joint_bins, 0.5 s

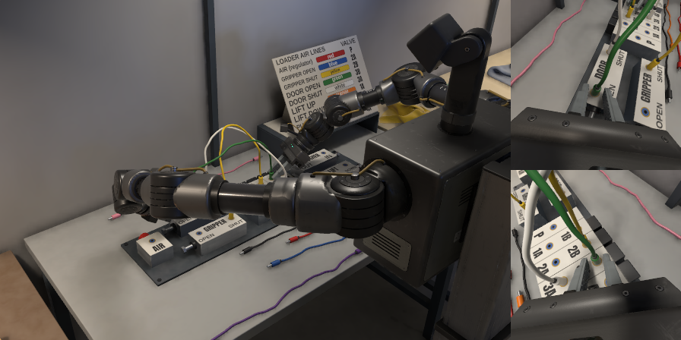R joints 85 23 -113 76 -20 12 -100, 660 -51 70, 24 67 -71, 94 -34 0, 26. L joints 82 37 -112 49 -30 53 -133, 676 307 71, 15 -74 -65, -98 -19 -1, 26. Torso joints 729. Base. Camera -459 921 1002, 66 -53 -53, -62 -78 0

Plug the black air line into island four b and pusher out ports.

137 138 127 142 122 128 129 61 137 135 121 136 122 130 125 61 128 128 128 128
